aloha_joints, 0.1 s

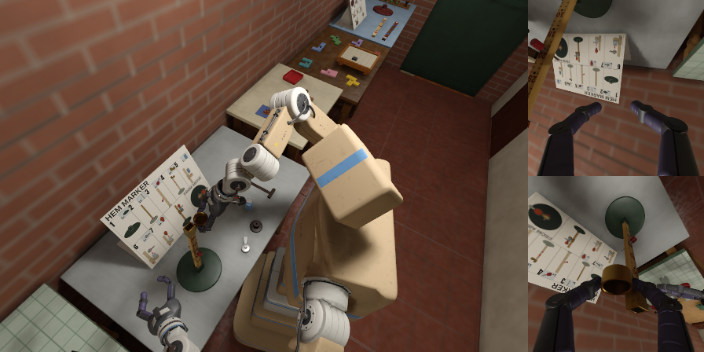R joints 137 -13 -104 86 -61 19 82, 407 70 360, 42 19 -89, -41 91 0, 37, tips 0 -26 145, 0 28 146. L joints 32 74 -30 121 -35 -6 9, 476 278 275, 69 -57 -45, 49 82 -28, 42, tips 0 29 146, 0 -29 146. Torso joints 504. Base. Camera 203 425 1121, 6 -60 -79, -96 -24 11
[0.552, 1.283, -0.517, 2.113, -0.607, -0.104, 0.154, 0.33, 0.000, 0.029, 0.146, 0.000, -0.029, 0.146, 2.397, -0.220, -1.821, 1.506, -1.060, 0.331, 1.427, 0.30, 0.000, -0.026, 0.145, 0.000, 0.028, 0.146, 0.504, 0.000, 0.000, 0.000]

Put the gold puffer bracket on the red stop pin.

[0.552, 1.283, -0.517, 2.113, -0.607, -0.104, 0.154, 0.34, 0.000, 0.029, 0.146, 0.000, -0.029, 0.146, 2.398, -0.219, -1.820, 1.506, -1.060, 0.331, 1.427, 0.18, 0.000, -0.002, 0.135, 0.000, -0.010, 0.129, 0.504, 0.000, 0.000, 0.000]
